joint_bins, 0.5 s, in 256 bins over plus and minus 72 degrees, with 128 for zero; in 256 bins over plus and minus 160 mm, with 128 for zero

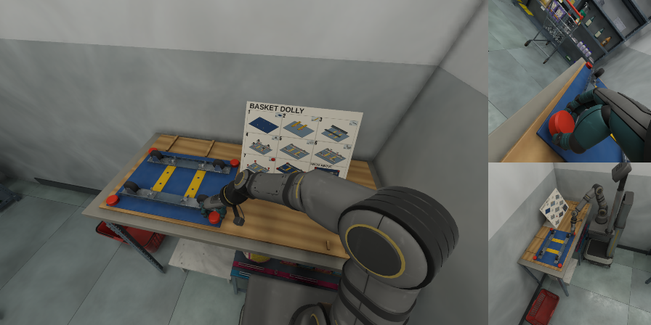R joints -3 13 39 121 45 30 -85, 306 332 931, 0 4 -100, 1 100 4, 30, tips 13 17 104, 20 60 105, 6 59 105. Torso joints 521. Base. Head 11 45. Camera 19 175 1495, 69 14 -71, 19 -98 0

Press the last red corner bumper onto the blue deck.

128 133 128 128 128 124 125 46 128 128 128 128 128 128 128 128 128 128 128 128 128 128 128
